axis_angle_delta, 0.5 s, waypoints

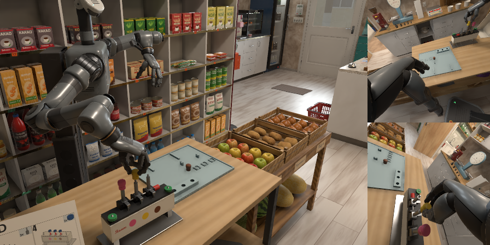R 242 -684 1098, 1 0 -100, 100 -1 1, 16, tips 17 30 123, 25 63 125, 6 62 124, -14 42 57. L 320 -35 1219, -37 -12 -92, -69 69 19, 96, tips 17 13 122, 29 -106 123, 6 -107 125, -18 -107 121. Base. Camera 263 -1512 1616, 16 90 -40, 99 -17 0

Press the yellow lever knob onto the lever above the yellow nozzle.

right position: 0.1 0.0 -0.9; rotation: 0.31 0.95 0.00 1.6; gripper: 0.1; thumb: 0.7 4.1 -2.1; index: -0.2 -2.3 -1.0; middle: 0.0 -2.2 -1.1; ring: 0.0 -0.1 0.0
base: 0.0 0.0 0.0
